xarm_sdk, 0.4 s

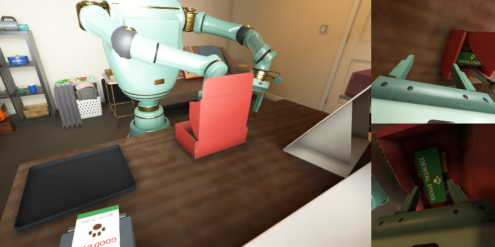R 527 6 70, 0 -1 -100, 99 -14 0, 64. L 556 192 102, 3 -29 -96, -15 -95 29, 86. Base. Camera 1007 -458 404, -72 53 -45, 59 81 0
right.set_servo_cartesian([527.3, 5.7, 69.6, -179.9, 0.3, 81.7])
right.set_gripper_position(496)
left.set_servo_cartesian([556.2, 192.4, 102.1, 163.3, -4.2, -8.0])
left.set_gripper_position(666)
base.move(0.0, 0.0, 0.0)

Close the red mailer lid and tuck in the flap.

right.set_servo_cartesian([527.7, 4.7, 165.8, -179.8, -4.4, 81.7])
right.set_gripper_position(473)
left.set_servo_cartesian([556.0, 192.5, 102.2, 163.4, -4.2, -8.0])
base.move(-0.1, 0.0, 0.0)
